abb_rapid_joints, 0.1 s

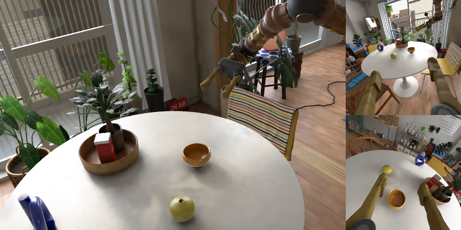R joints 126 12 -62 111 -61 96 -143, 462 -517 1004, 91 23 -36, 28 -96 9, 68. L joints 116 71 45 137 65 -12 20, 382 105 998, 37 -92 -14, -92 -38 11, 100. Torso joints 329. Camera 1012 194 1463, -41 -75 -52, -84 53 -11
T_ROB_R: MoveAbsJ [125.6,11.7,-62.4,110.8,-61.2,95.6,-143.0], vmax, fine, tool0;
T_ROB_R: g_MoveTo 68.0;
T_ROB_L: MoveAbsJ [116.3,71.0,45.3,137.4,65.2,-12.4,20.2], vmax, fine, tool0;
T_ROB_L: g_MoveTo 100.0;
Set_torso [329.4];

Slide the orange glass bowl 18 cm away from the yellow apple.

T_ROB_R: MoveAbsJ [116.0,18.7,-60.1,95.9,-66.9,94.4,-142.2], vmax, fine, tool0;
T_ROB_L: MoveAbsJ [116.2,70.9,45.3,137.3,65.2,-12.5,20.2], vmax, fine, tool0;
